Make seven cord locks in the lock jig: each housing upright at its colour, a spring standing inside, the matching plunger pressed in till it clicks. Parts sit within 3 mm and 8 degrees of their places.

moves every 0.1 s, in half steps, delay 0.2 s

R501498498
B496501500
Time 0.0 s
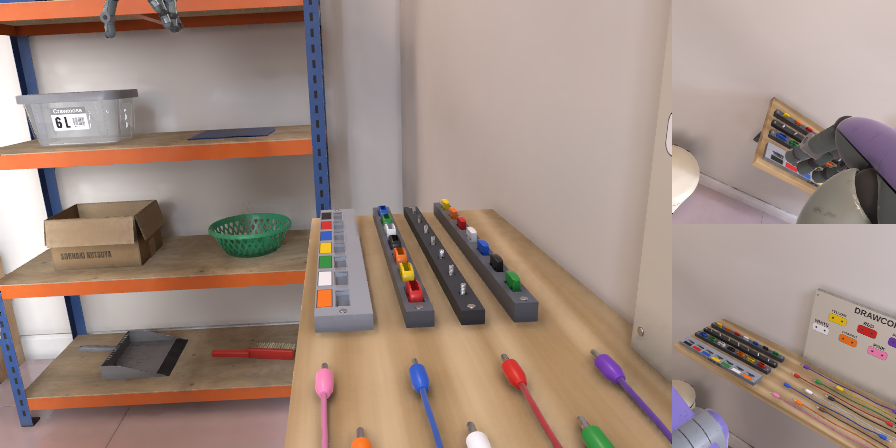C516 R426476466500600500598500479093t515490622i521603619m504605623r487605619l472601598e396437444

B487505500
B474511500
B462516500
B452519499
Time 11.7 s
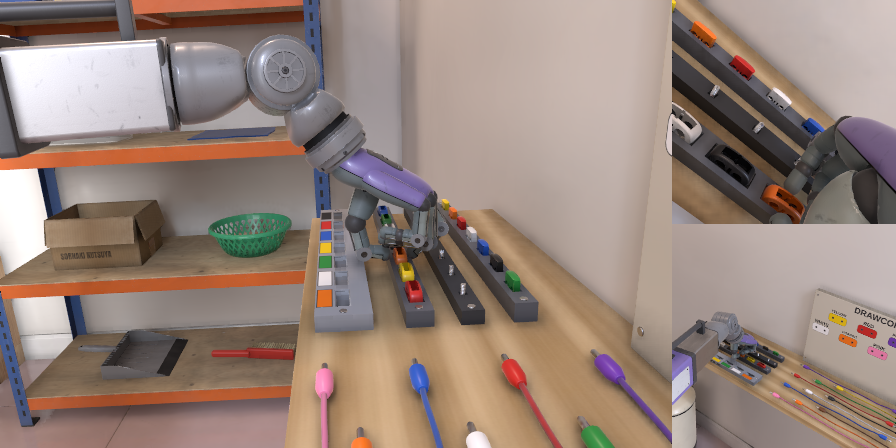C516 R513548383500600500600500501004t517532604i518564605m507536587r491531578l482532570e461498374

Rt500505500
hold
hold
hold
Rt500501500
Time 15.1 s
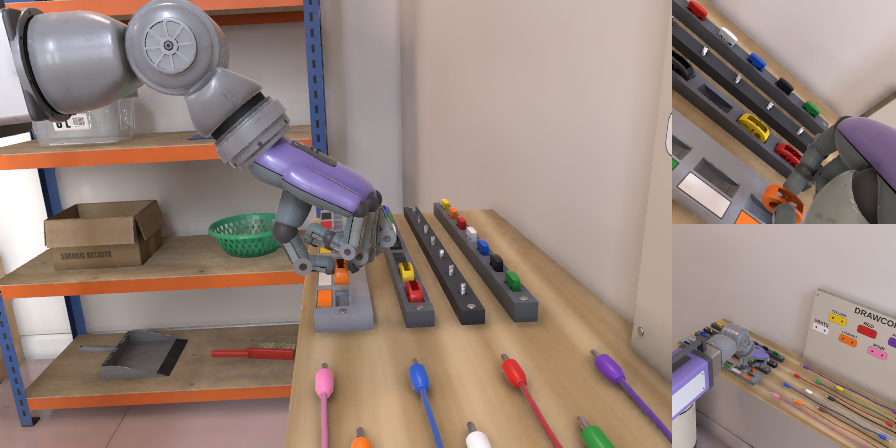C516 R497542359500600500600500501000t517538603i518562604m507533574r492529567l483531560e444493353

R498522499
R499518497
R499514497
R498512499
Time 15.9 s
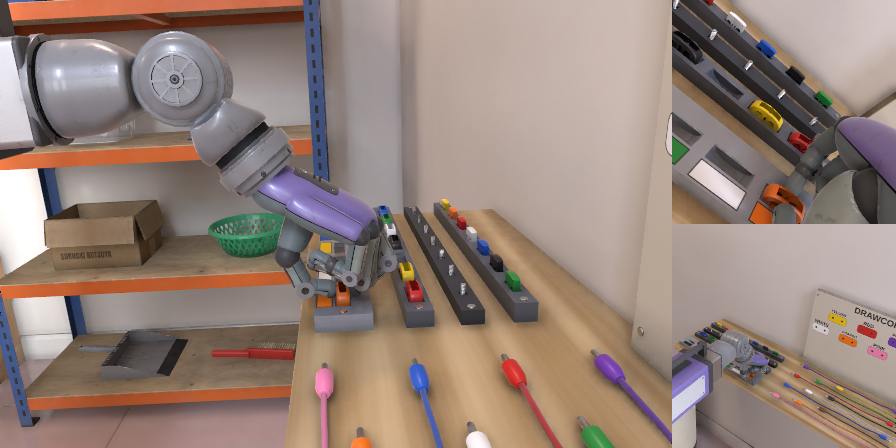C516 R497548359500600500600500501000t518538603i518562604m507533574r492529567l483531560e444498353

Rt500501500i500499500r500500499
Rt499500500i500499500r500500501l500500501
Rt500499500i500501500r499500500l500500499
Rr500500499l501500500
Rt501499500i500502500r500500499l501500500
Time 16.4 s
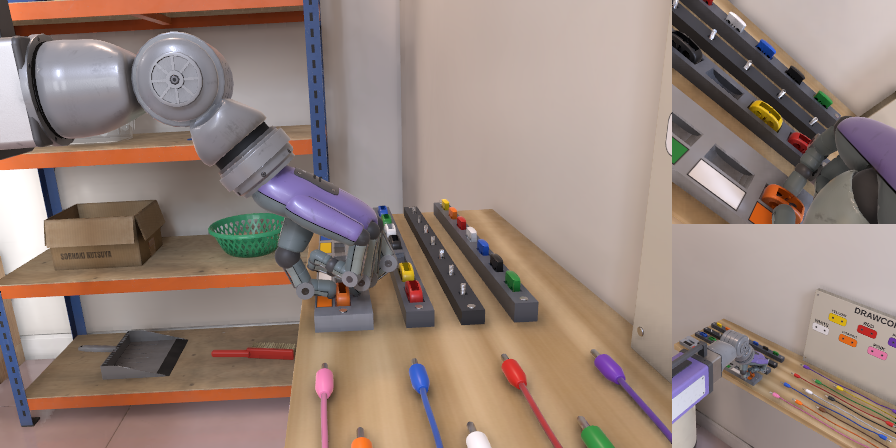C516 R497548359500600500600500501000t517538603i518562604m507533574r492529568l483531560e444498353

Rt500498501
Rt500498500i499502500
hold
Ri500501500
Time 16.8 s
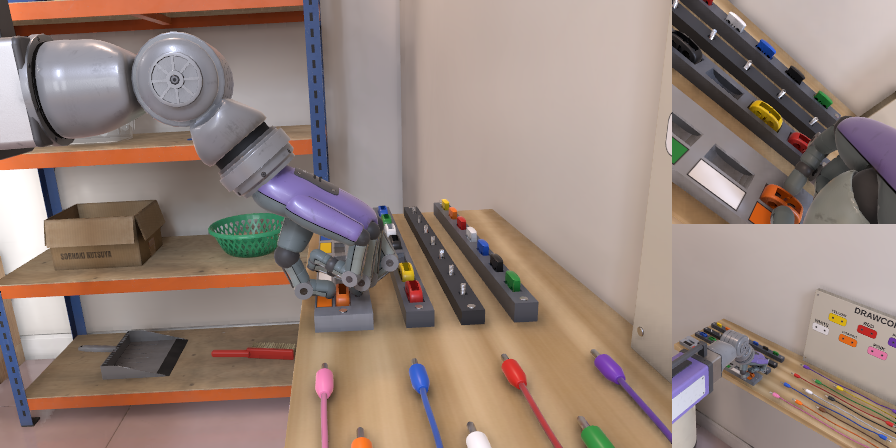C516 R497548359500600500600500501000t518537603i518563604m507533574r492529568l483531559e444498353

hold
R498492499
R498482499
R499476502t500498500m500501504r500500503l500500502
R502474505t500497500i500499500m500502508l499501505
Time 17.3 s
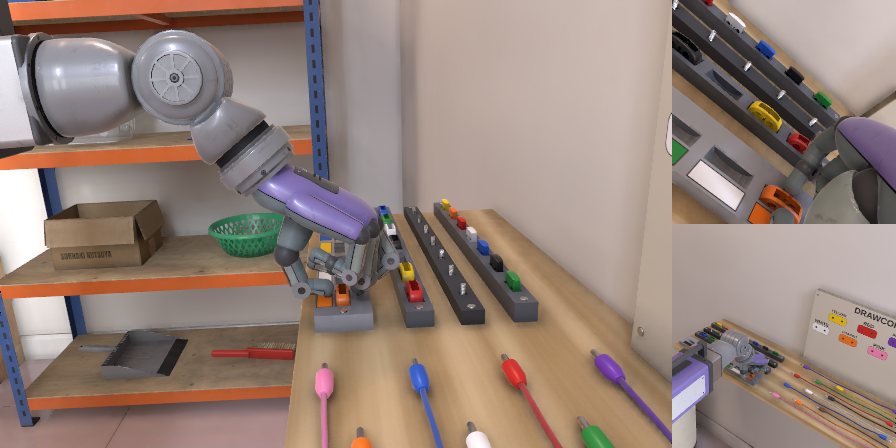C516 R497547359500600500600500501000t518535603i518565604m507533574r492529568l483531559e444498353

R508478524i500499501m500501505l500500505
R517482554t500498501m500501503r500501503
R527488582m500501503r500501503l500500505
R533492596r499501503
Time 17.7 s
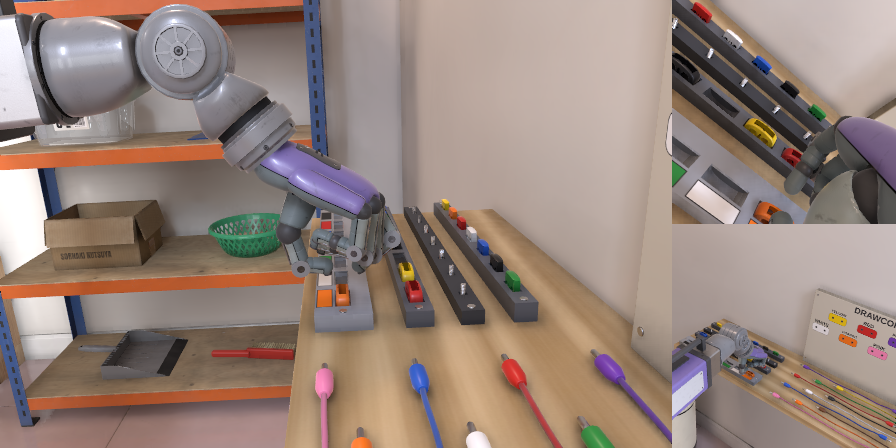C516 R498543363500600500600500501002t518532603i518564605m507534580r492529571l482531564e445494355

R535496602r499501503l500501504
R534498603m499501503r499501503
R534498603m499501503r500501503l500501502
R533498601l500501502
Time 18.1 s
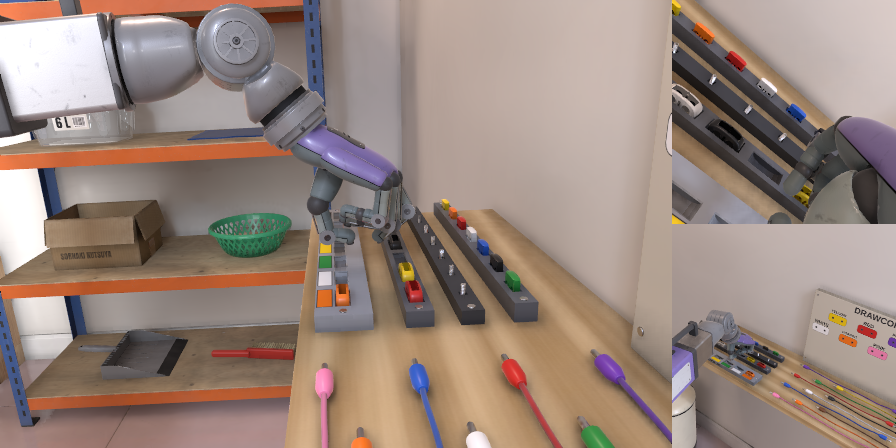C516 R505541382500600500600500501002t518532604i518564605m507535583r491530576l482531568e451493370

R531502593m500501502l500501502
R526506581
R518512557
R509520530
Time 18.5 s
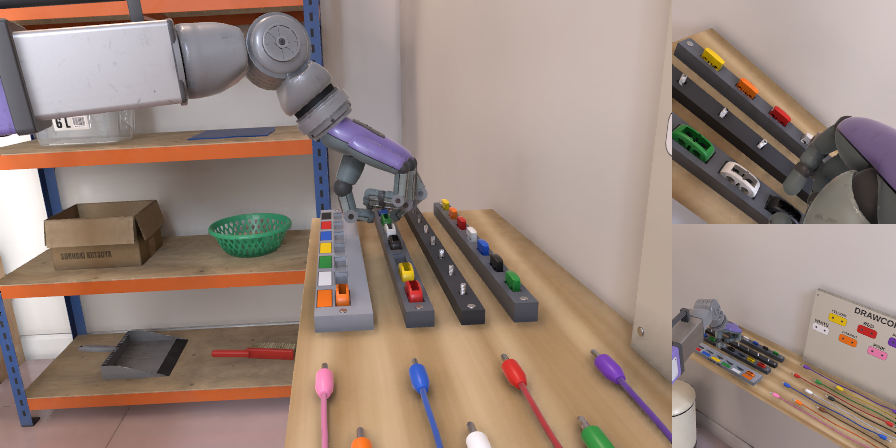C516 R511542401500600500600500501003t518532604i518564605m506536586r491531578l482532570e459493387

R503524511
R500522500
R499516497
hold
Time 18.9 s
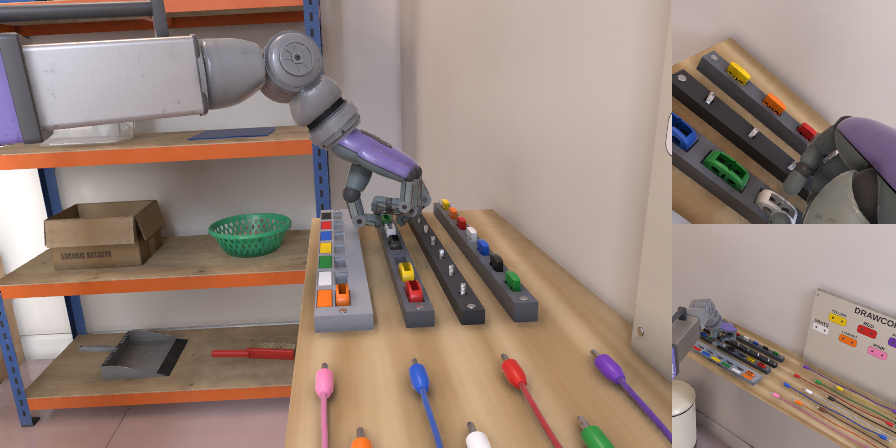C516 R513546408500600500600500501003t518532604i518564605m506536586r491531578l482532570e462496394

hold
hold
Rt500503500i500496499
Rt500505500i501495499
Ri500499500
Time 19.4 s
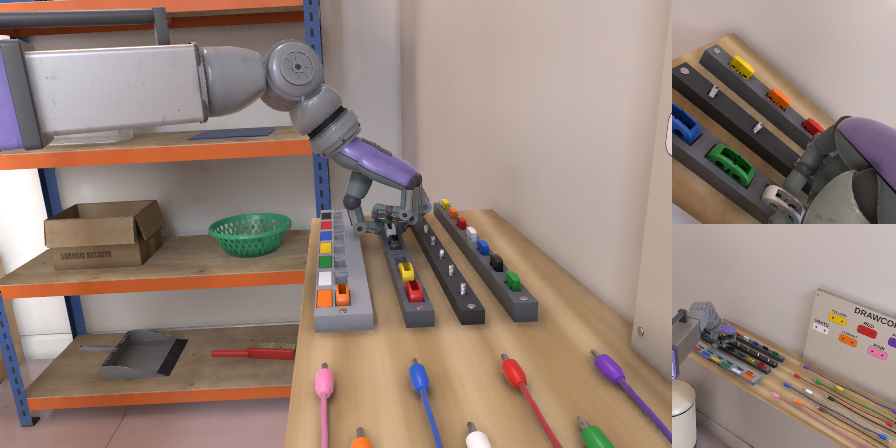C516 R513548407500600500600500501003t518532604i518564605m506536586r491531578l482532570e462498394

R496498498
hold
Rt500501500i500500499
Rt500501500
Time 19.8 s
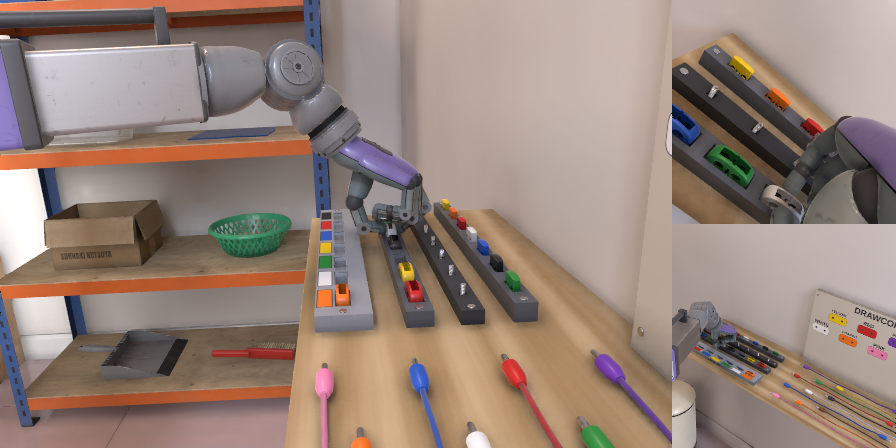C516 R513548407500600500600500501000t518537604i518564605m506536587r491531578l482532570e462498394

Rt500502500
hold
Rt500502500
Rt500501500
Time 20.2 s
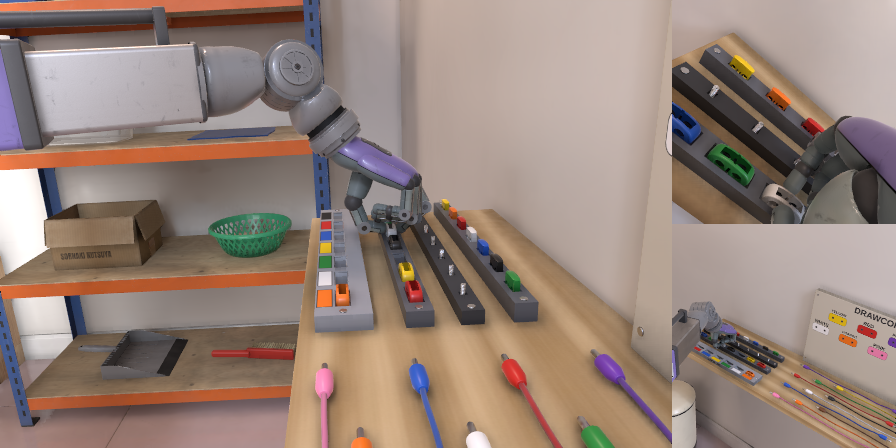C516 R513548407500600500600500501000t518538604i518564605m506536587r491531578l482532570e462498394

Rt500499499i500497499m500500499r500500499l501500500
Rt500500498i500496498m500498496r500499496l501499496
Rl502499496
Rt500501499i501496498m500498496r500499496
Rm500498496r500499496l501499496
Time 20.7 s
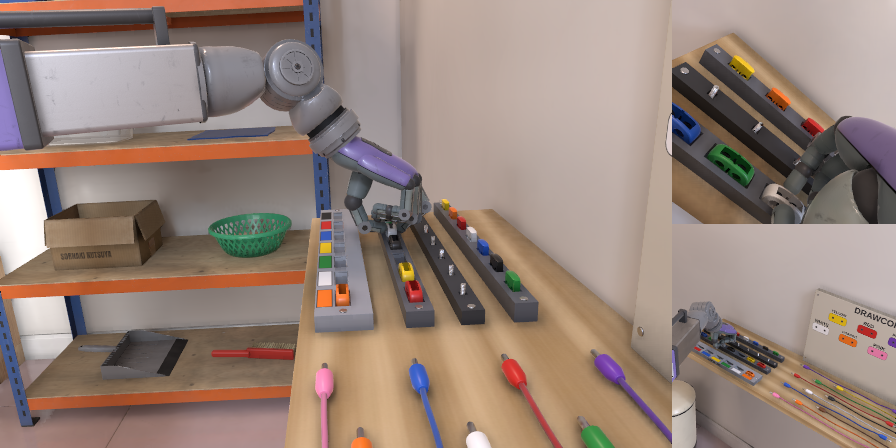C516 R513548407500600500600500501000t518538603i518564605m506536586r491531577l482532569e462498394

Rm500498496r500499496
Rm500499496r500499496l501500497
R498494499m500499496r500499496l501500497
R498486499r500499496
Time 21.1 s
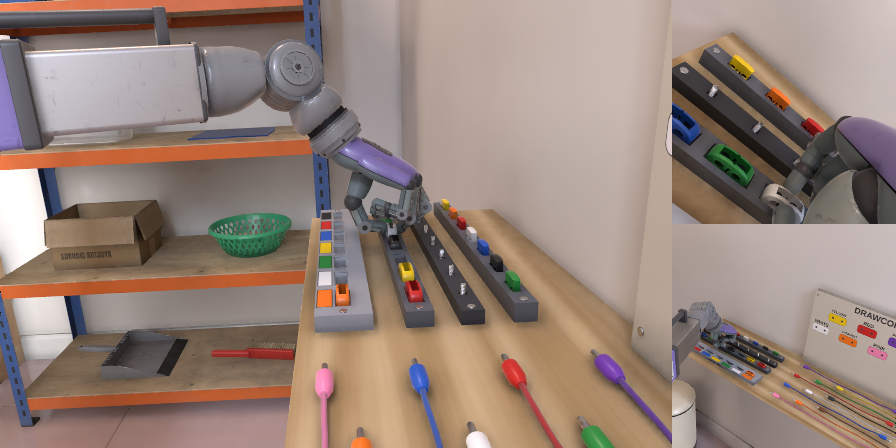C516 R513548407500600500600500501000t518538603i518563604m506533580r492530572l483530563e462498394

R497474496m500500497r500500496
R495464493t500502499
R487466473i500498500m500501498r500500497
R474474446t501503499r500500497
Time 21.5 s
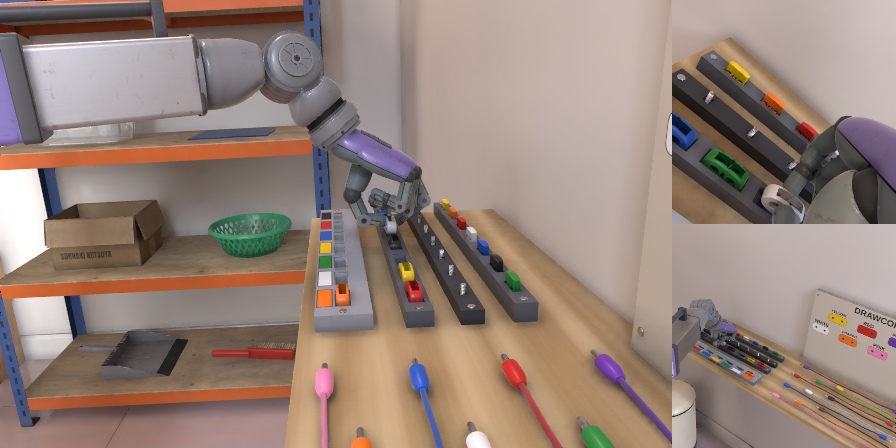C516 R513545407500600500600500501000t518538603i519561604m506532576r492529569l483530560e462496394

R463484420
R455492404
R452498401i500497499
R452500398
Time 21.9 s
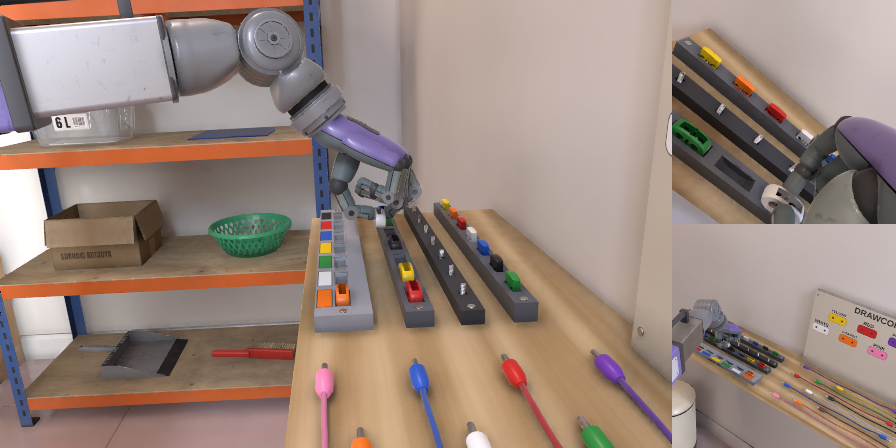C516 R508540396500600500600500501000t518538603i519562604m506533574r492529568l483530560e457492386

R456500407
R464504422
R475512444
R487520468
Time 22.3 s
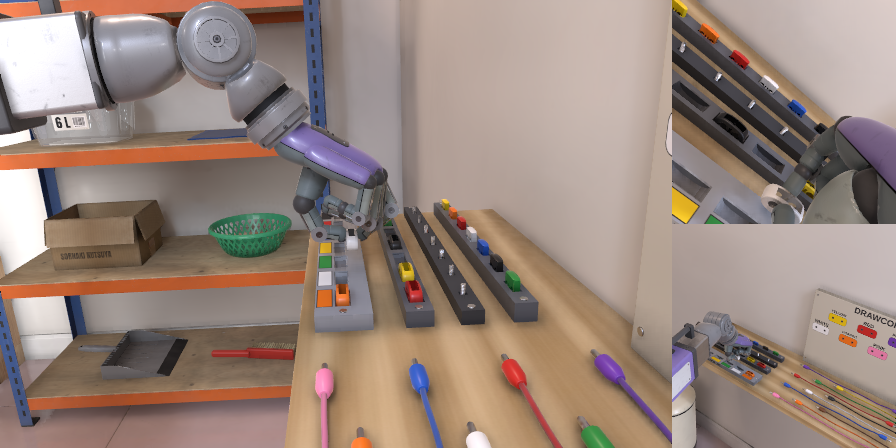C516 R499541377500600500600500501000t518538603i518561604m506533574r492529568l483530560e447492369

R494522486
R498520495
R498516499
R498514499
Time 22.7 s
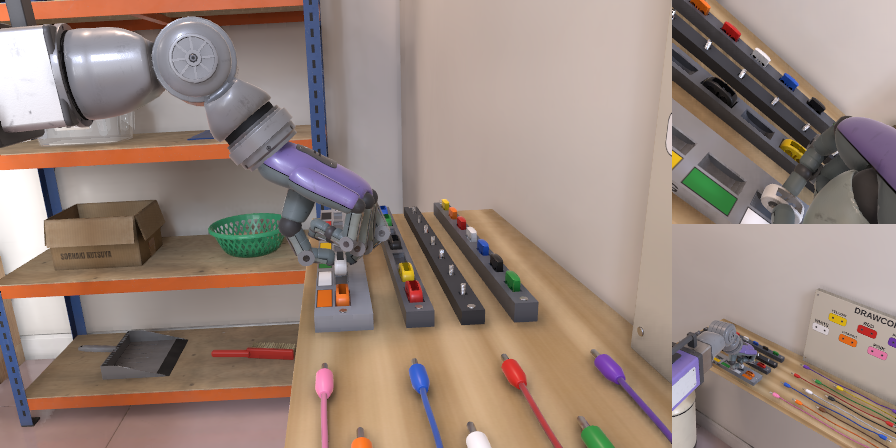C516 R497544371500600500600500501000t518538603i518561604m506533574r492529568l483530560e444495363

R498510499
hold
hold
hold
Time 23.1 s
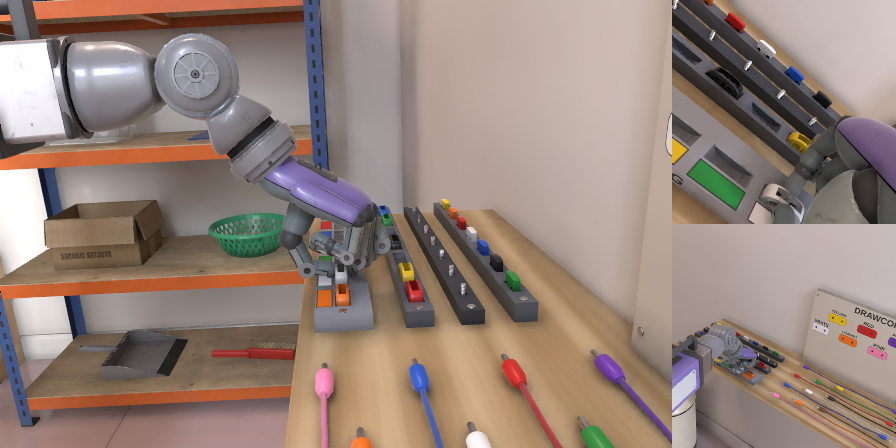C516 R497548371500600500600500501000t518538603i518561604m506533574r492529568l483530560e444498363

Rt500502499i500499499r500500499
Rt500499500i500499500r500500501l501500500
Ri500501500r499500500l500500499
Rt500499500r500500499l499500500
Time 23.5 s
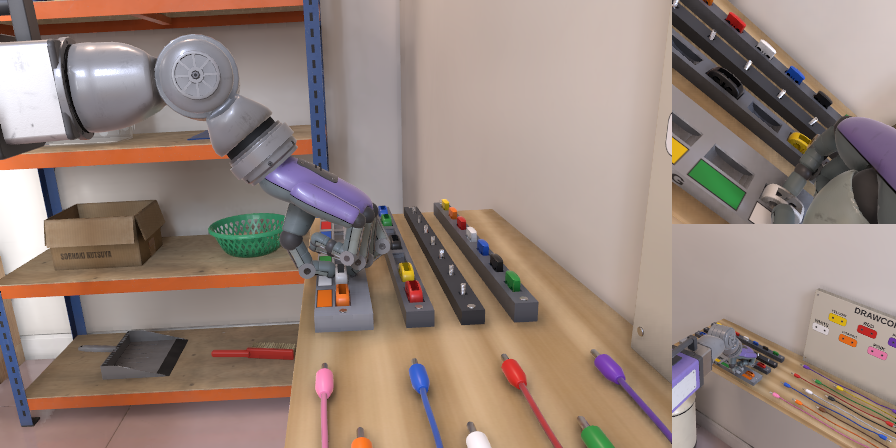C516 R497548371500600500600500501000t518538603i518561604m506533574r492529568l483530560e444498363

Rt500499500i500502500r500500499l500500501
Rt500498500l500500501
Ri499503500
Rt500498500
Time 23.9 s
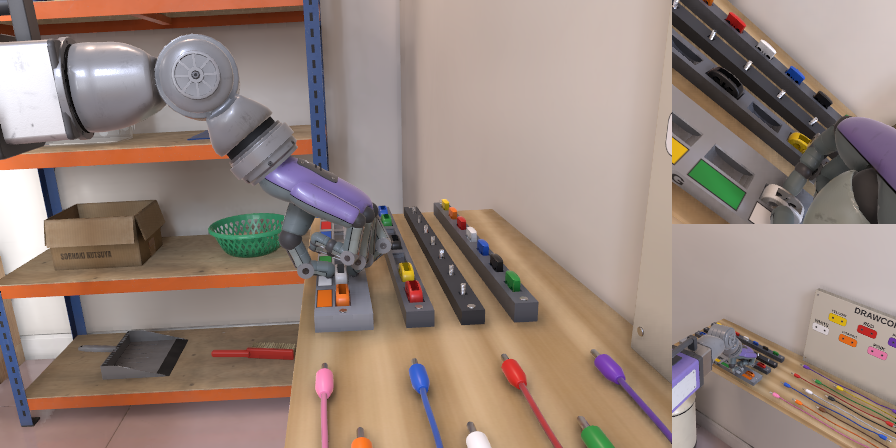C516 R497548371500600500600500501000t518537603i518563604m506533574r492529568l482530560e444498363

Ri500501501
hold
R499494497
R499484497
R499476502t500499500m500500503r500500502l501500502
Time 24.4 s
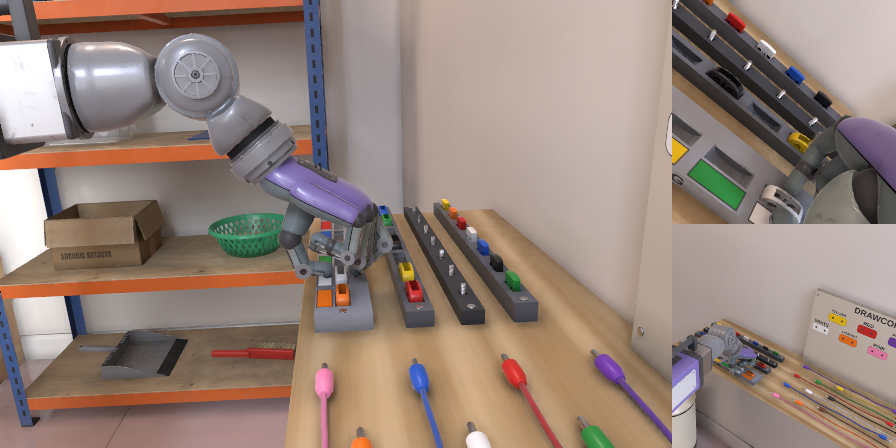C516 R497548371500600500600500501000t518535603i518565605m506533574r492529568l482530560e444498363

R499474506t500498500i500499499m500501507r500500503l501500504
R508478524m500502508l500501508
R520482553t500498501m500501503r499501503
R527488582m500501503r499501503
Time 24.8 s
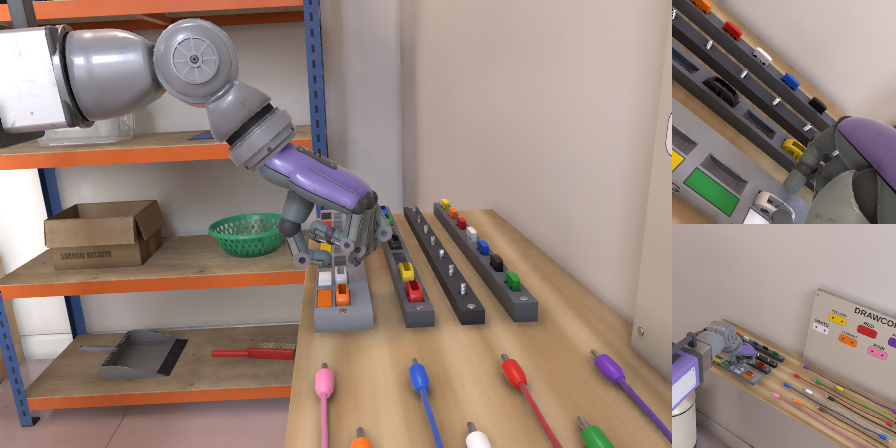C516 R497545372500600500600500501000t518534603i518565605m506533576r492529569l483530561e444495364

R532492595m500501503r499501503l500502504
R534496603r500501503l501501502
R536498604m500501503r500501503l501501502
R534498603m500501503l500501502
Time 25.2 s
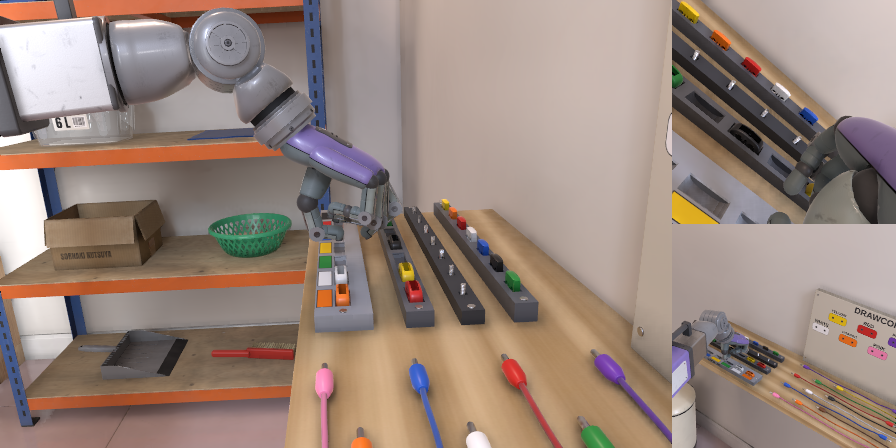C516 R502542386500600500600500501003t518532604i518564604m507535582r492530574l482531568e450493375

R534498603l500501502
R530500594r500500501
R526506579
R517512554
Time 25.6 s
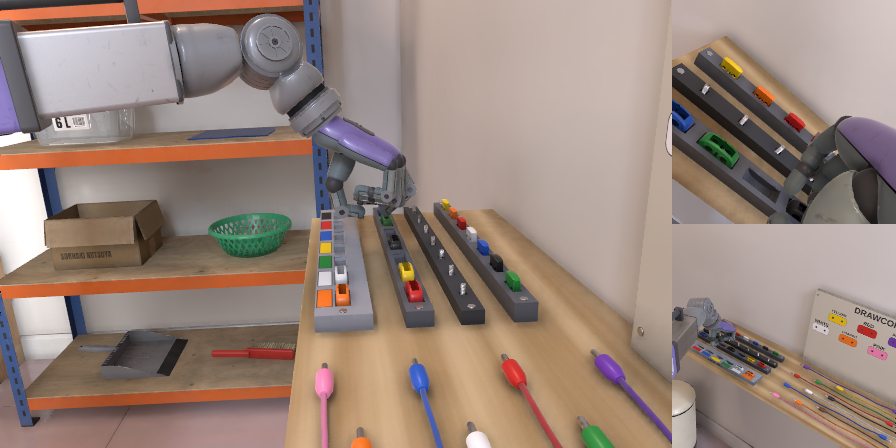C516 R509542407500600500600500501003t518532604i518564604m507536586r492531577l481532570e458493393

R509520530
R502524510
R499524502
R498516499
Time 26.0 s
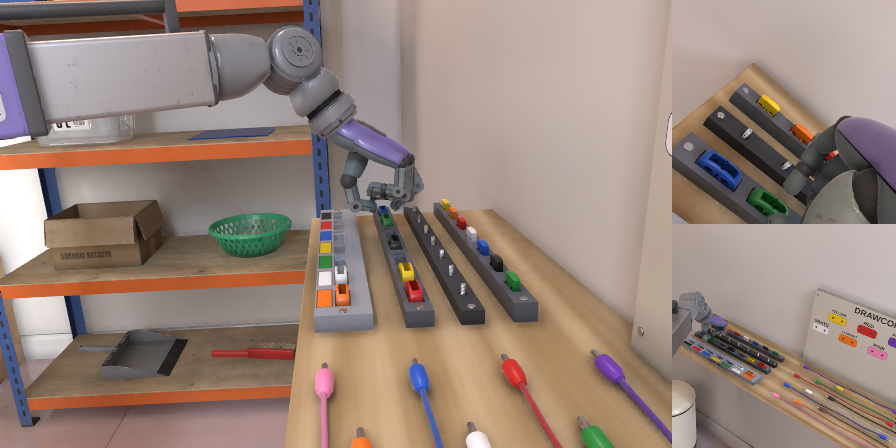C516 R513544419500600500600500501003t518532604i518564604m507536586r492531578l482532570e462495404

R499506497
hold
hold
Rt499504500i499500501
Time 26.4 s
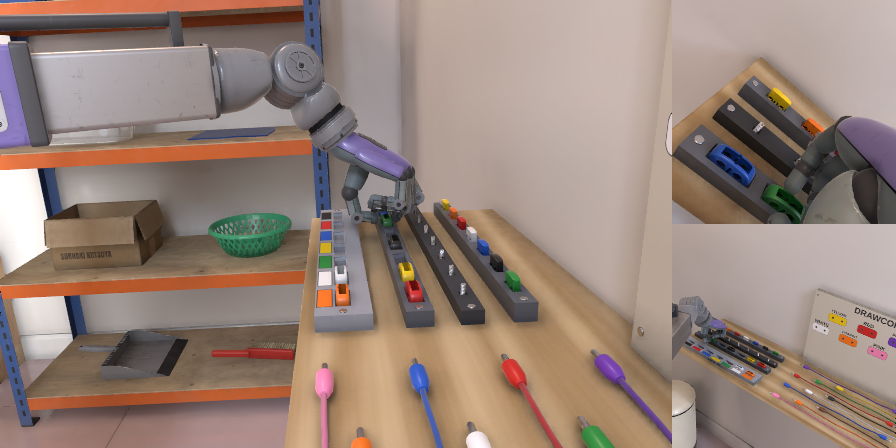C516 R513548420500600500600500501004t518532604i518564604m507536586r492531578l482532570e462498404

R498498499t499505500
Rt500503500
Rt500502498i500497498m500500499r500500498l501500499
Rt500503497i501495497m500498496r500499496l501499496
Rl502499496
Rm500498496r500499496l502499496
Ri501496499m500498496r500499496l501499496
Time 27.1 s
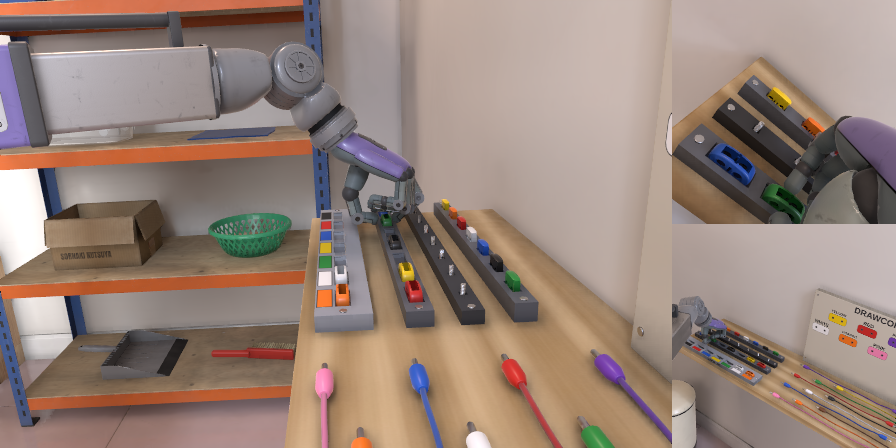C516 R513548419500600500600500501003t518532604i518564605m507535584r492531576l482532568e462498404

Rm500498496r500499496l501499496
Rm500499496r500499496
R498494499m500499496r500499496l501500497
R498486499
R497474496m500500497r500500497
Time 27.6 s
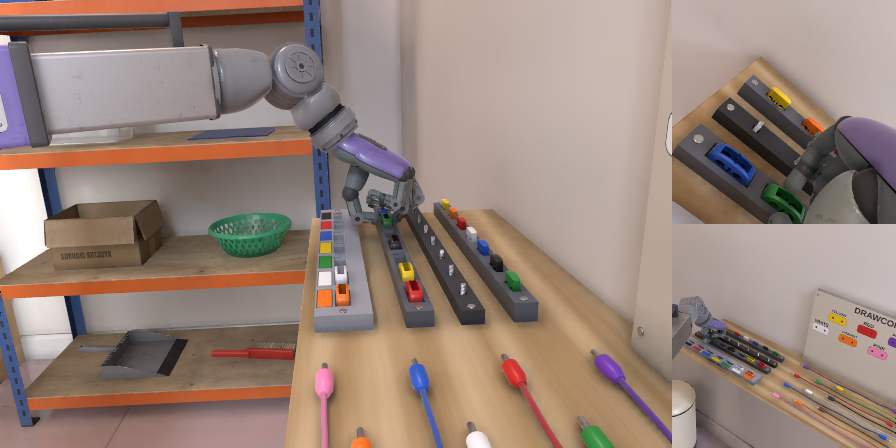C516 R513548419500600500600500501001t518532604i518564605m507533579r492529571l483530563e462498404

R495464493t500502500i500497499r500500497
R488466476t500497502i500500501m500501502r499501501l500501503
R487478473t500500501i500497500m499504511r499502509l499502510
Rt500502501i500496500l499502510
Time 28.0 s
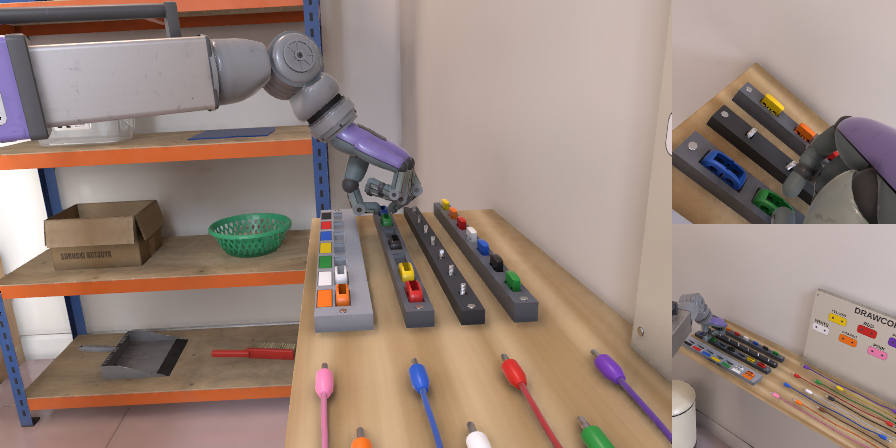C516 R512544419500600500600500501000t518536602i519561604m507532575r492529569l483531560e462495404

Rt500504500
Rt500504500i501495499m500501503r500501502
R498498499t500504500i501496499
R500496500t500497500i499504500
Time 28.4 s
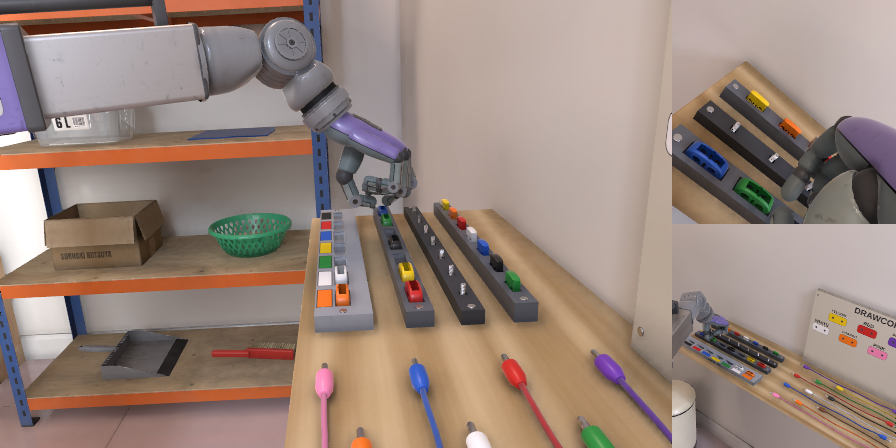C516 R511541416500600500600500501000t518537604i519557604m506536585r491531578l482532569e460493401

R503496508t500493500i498509501
R506496514t500492501
R509498518t500495501
R508500515t500498500i500502501
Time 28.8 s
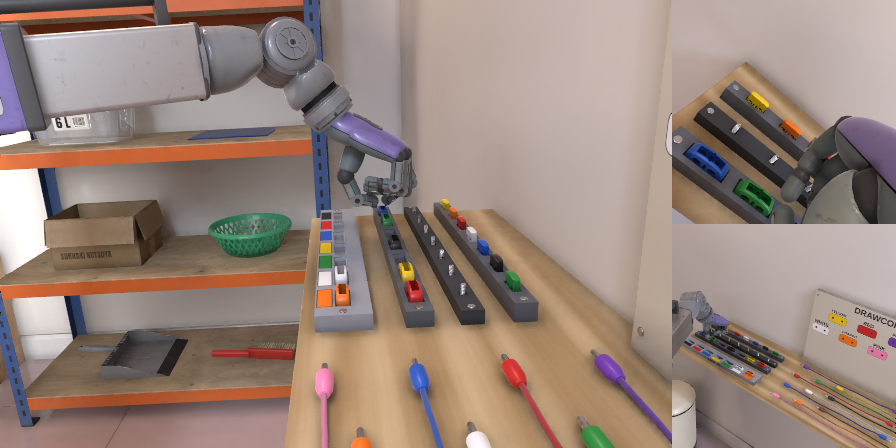C516 R511541416500600500600500501000t518537604i519559604m506536587r491532579l482532570e461492401

R503506506
R500512500
R499520497
R498524499
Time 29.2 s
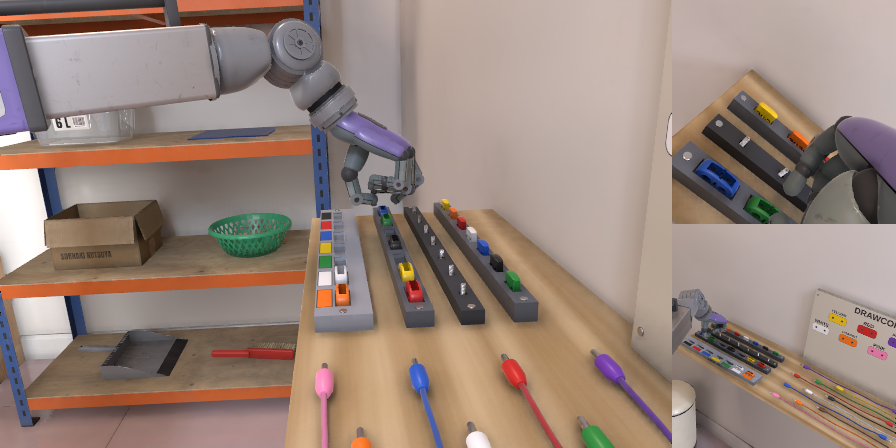C516 R513542420500600500600500501003t518532604i518563605m506536587r491532579l482532570e462493404

R498522499
R498518499
hold
hold
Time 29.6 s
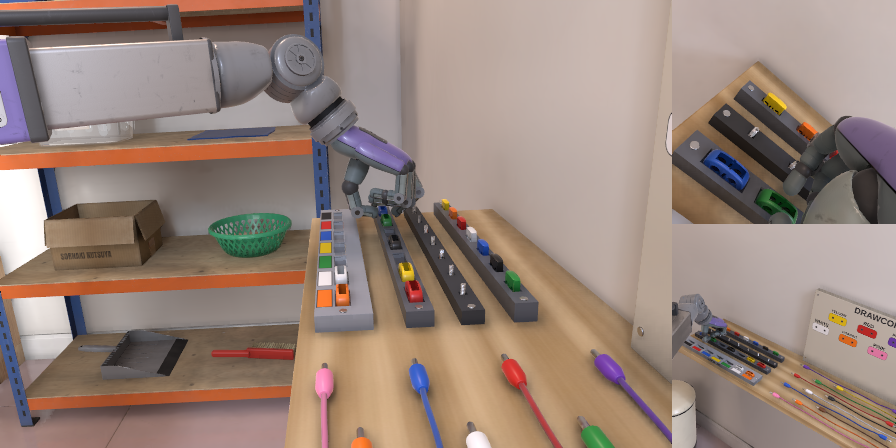C516 R513546419500600500600500501003t518532604i518564605m506536587r491532579l482532570e462497404

R498498499
hold
Rt500501500
Rt500504500
Rt500505500
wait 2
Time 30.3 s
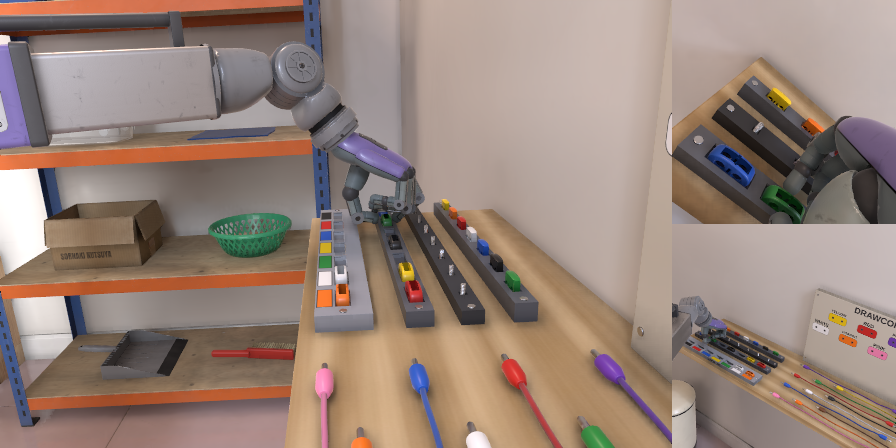C516 R513548419500600500600500501002t518533604i518564605m506536587r491532579l482532570e462498404

hold
Rt500501500
Rt500501500
Rt500502500
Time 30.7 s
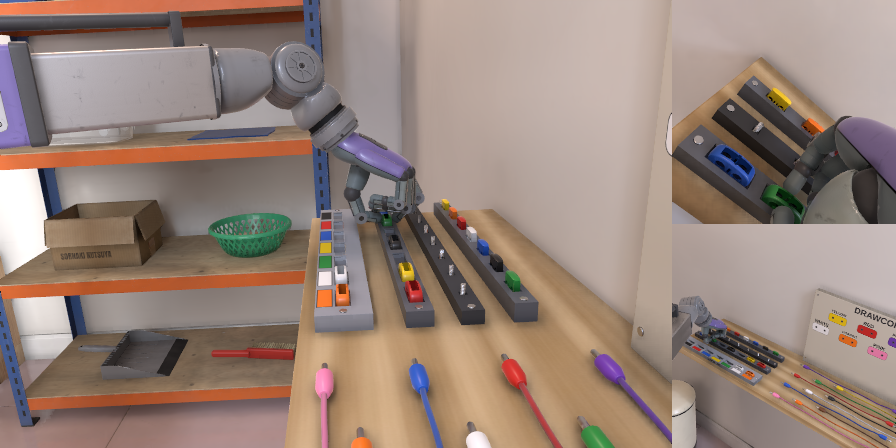C516 R513548420500600500600500501000t518537604i518564605m506536587r491532579l482532570e462498404

hold
hold
Rt500498500i500498499
Rt500500499i500496498m500499498r500499497l501499499
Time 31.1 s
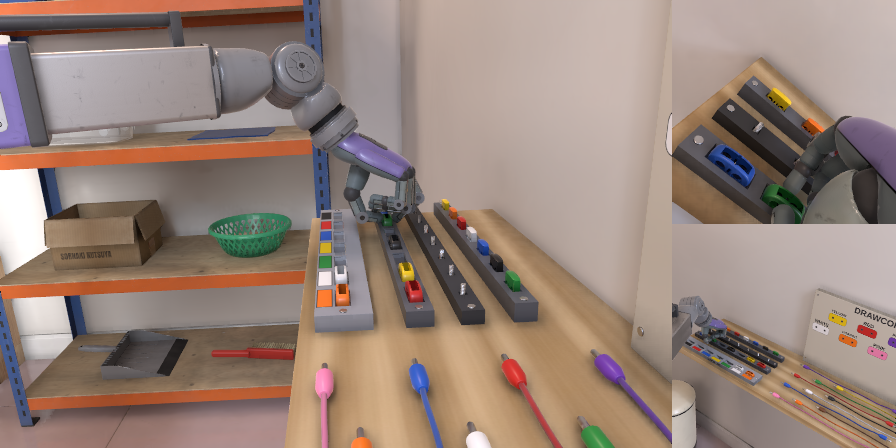C516 R513548420500600500600500501000t518538604i518564605m506536587r491532579l482532570e462498404

Rt500500498m500498496r500499496l501499496
Ri501495498m500498496
Rm500498496r500499496l501499496
Ri501496498m500498496r500499496l501499496
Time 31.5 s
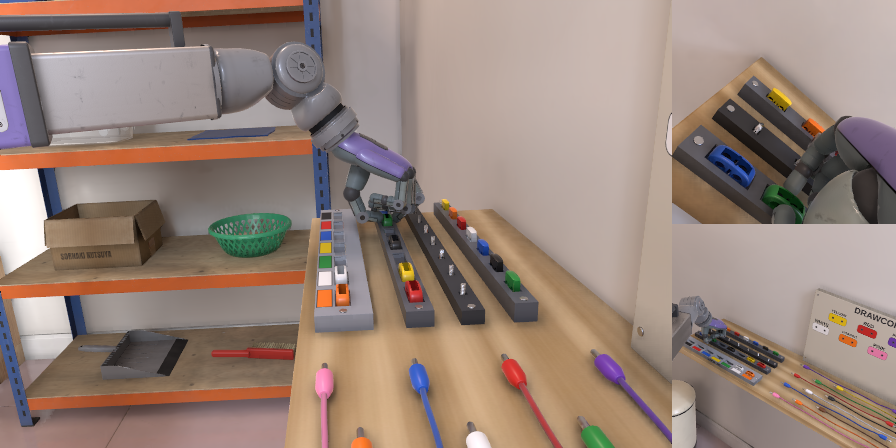C516 R513548420500600500600500501000t517538603i518564605m506535585r491531577l482532569e462498404

Rm500499496r500499496
Rm500499496r500499496l501500497
R496492498m500499496r500499496l501500498
R496482498r500499496l500500498
R496472495m500500497r500500496
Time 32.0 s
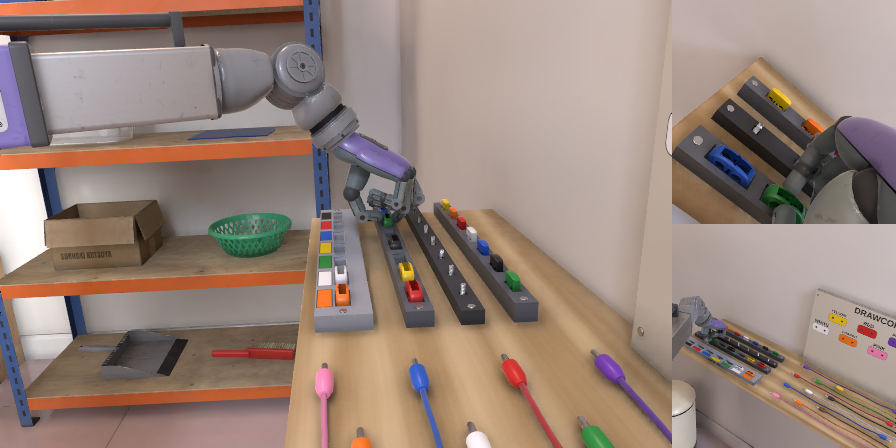C516 R513548419500600500600500501000t517538602i519563605m506533578r492529571l483531562e462498404

R496464491t501502500
R485468468m500501498r500500497
R471474438t501503500r500500497
R458486415t500503499
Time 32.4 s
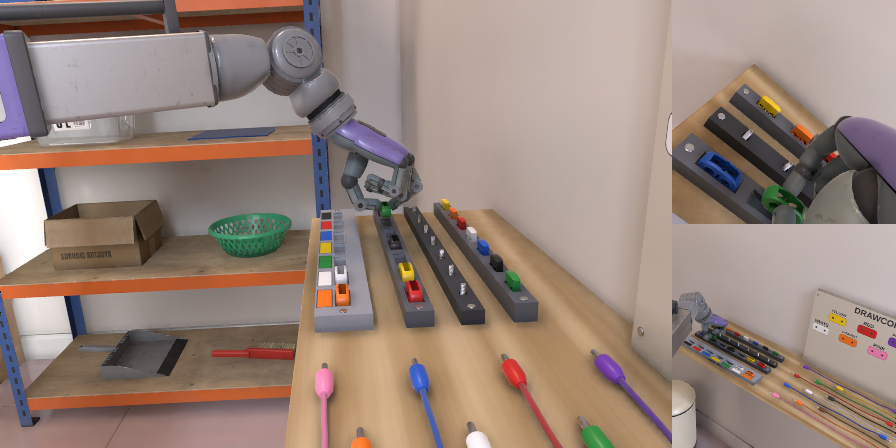C516 R512543418500600500600500501000t518537603i519561604m506532575r492529568l483530560e462494404

R455494404
R453498399
R453498399
R457502410
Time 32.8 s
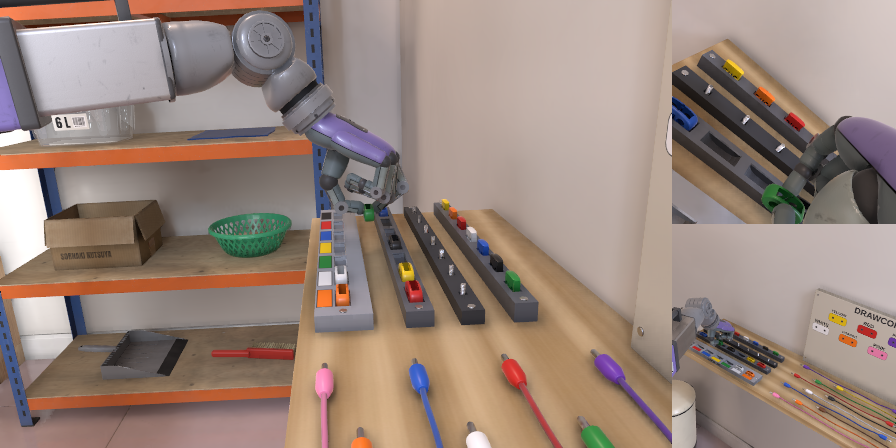C516 R505541402500600500600500501000t518538603i519561604m506533574r492529567l483530560e455492391

R466506426
R477514450
R487520473
R494522490
